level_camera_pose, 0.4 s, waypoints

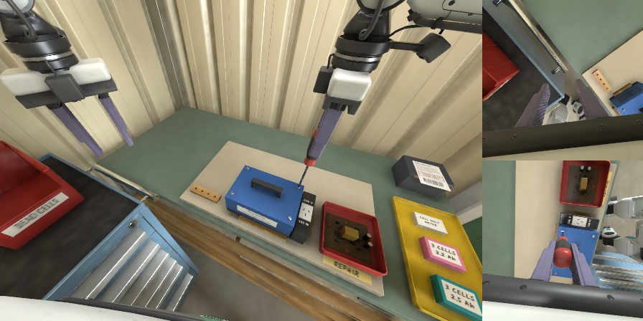R 174 239 284, 0 100 0, -43 0 -90, 29. L -301 241 294, 0 100 0, 82 0 57, 53. Base. Head 8 45. Camera 498, 0 71 71, 100 0 0
R544560321500600500457500410029 L425560323500600500582500557053 B500500500 E500500

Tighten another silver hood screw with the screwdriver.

R543561321500600500401500483000 L425560324
